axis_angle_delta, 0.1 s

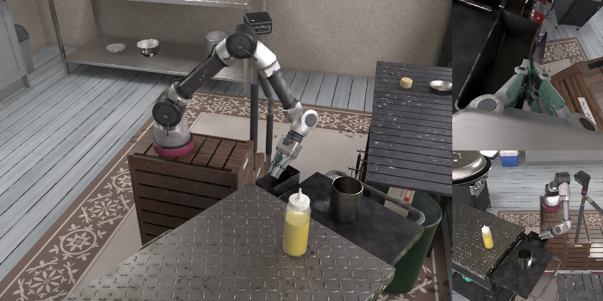R 371 399 893, 61 -34 -71, -50 -87 -1, 3. Camera 1775 658 1948, -79 -26 -56, -30 95 -2

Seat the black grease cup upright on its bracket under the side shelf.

position: 0.0 0.0 -1.4; rotation: 0.92 0.22 0.32 0.3; gripper: 0.0
